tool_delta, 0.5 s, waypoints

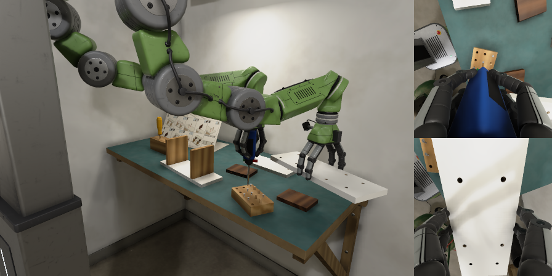R 353 322 760, 1 100 -1, 92 0 40, 113, tips 19 -65 147, 18 64 148, -18 64 147, -18 -65 147. L 153 314 894, 0 100 0, 86 0 52, 18, tips 18 17 145, 18 -18 146, -18 -18 146, -18 17 146. Base. Camera 503, 0 28 96, 100 0 0

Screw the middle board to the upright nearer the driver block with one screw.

R500500498500500500485t500542499i500433491m500430487r501570490 L501501514500499501485t498468482i504547464m504548465r504453467 B500500500
